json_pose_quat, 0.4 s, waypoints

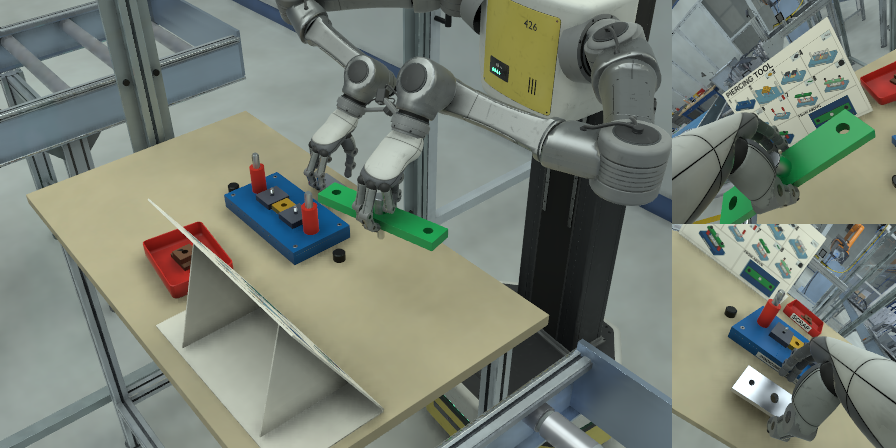R 522 -112 50, 0 0 -100, 99 11 1, 60, tips 12 13 134, 25 88 136, 6 89 136, -11 43 71. L 622 226 197, 0 0 -100, -94 -35 0, 41, tips 14 -21 134, 27 -78 135, 6 -79 135, -11 -47 60. Base. Camera 1211 1151 986, -38 -71 -59, -86 51 -5
{"right": {"position": [0.522, -0.112, 0.050], "rotation": [0.000, 0.666, 0.746, 0.003], "gripper": 0.060, "thumb": [0.012, 0.013, 0.134], "index": [0.025, 0.088, 0.136], "middle": [0.006, 0.089, 0.136], "ring": [-0.011, 0.043, 0.071]}, "left": {"position": [0.622, 0.226, 0.197], "rotation": [0.002, -0.820, 0.572, 0.001], "gripper": 0.041, "thumb": [0.014, -0.021, 0.134], "index": [0.027, -0.078, 0.135], "middle": [0.006, -0.079, 0.135], "ring": [-0.011, -0.047, 0.060]}, "base": [0.000, 0.000, 0.000]}

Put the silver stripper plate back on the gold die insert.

{"right": {"position": [0.522, -0.113, 0.034], "rotation": [0.002, 0.670, 0.743, -0.001], "gripper": 0.048, "thumb": [0.014, 0.019, 0.134], "index": [0.025, 0.082, 0.136], "middle": [0.006, 0.082, 0.136]}, "left": {"position": [0.622, 0.226, 0.199], "rotation": [0.002, -0.820, 0.572, 0.002], "gripper": 0.027, "thumb": [0.021, -0.065, 0.118], "index": [0.023, -0.056, 0.128], "middle": [0.005, -0.058, 0.127], "ring": [-0.011, -0.046, 0.060]}}
